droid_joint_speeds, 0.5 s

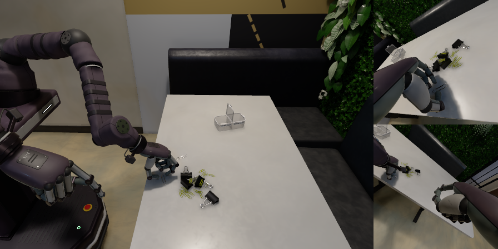R joints 17 8 -15 125 -132 -9 97, 540 -401 216, 0 0 -100, 100 0 0, 0, tips 35 89 106, 29 118 141, 6 32 67, -9 29 61, -21 30 56. L joints -16 80 19 77 -108 54 127, 709 -154 10, 9 -10 -99, -92 -38 -5, 8, tips 16 -24 122, 16 -60 123, 7 -35 80, -9 -32 70, -22 -32 63. Torso joints 521. Camera 827 -710 634, -4 82 -57, 100 4 -1

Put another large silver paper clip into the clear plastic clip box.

[0.00, 0.01, 0.00, -0.01, 0.00, 0.00, 0.00, 1.00, 0.000, 0.000, 0.000, 0.000, 0.000, 0.000, 0.000, 0.000, 0.000, 0.000, 0.000, 0.000, 0.000, 0.000, 0.000, 0.00, 0.06, -0.03, -0.05, -0.02, -0.03, 0.02, 0.93, 0.000, 0.000, 0.000, 0.000, 0.000, 0.000, 0.000, 0.000, 0.000, 0.000, 0.000, 0.000, 0.000, 0.000, 0.000, 0.000]
